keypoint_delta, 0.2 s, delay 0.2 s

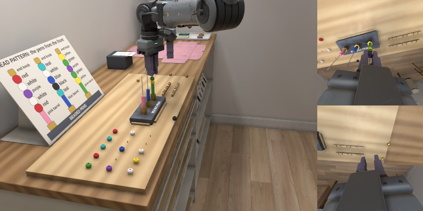R 38 353 1289, 0 100 0, 0 0 100, 26. L -37 346 1042, 0 100 0, 64 0 77, 15. Base. Camera 502, -2 42 91, 100 4 0

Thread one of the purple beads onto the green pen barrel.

R500500500 L500509500497500496503500503 B500500500
